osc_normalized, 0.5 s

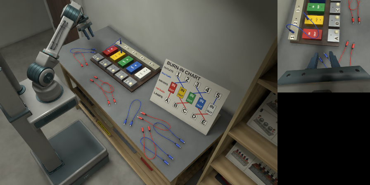R 562 287 154, 10 -47 -88, -98 -20 0, 34. Base. Camera -138 -1042 1164, 44 49 -75, 74 -67 -1

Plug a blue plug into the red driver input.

[-0.104, 0.068, -0.369, -0.372, -0.170, 0.667, 0.37, 0.000, 0.000, 0.000]
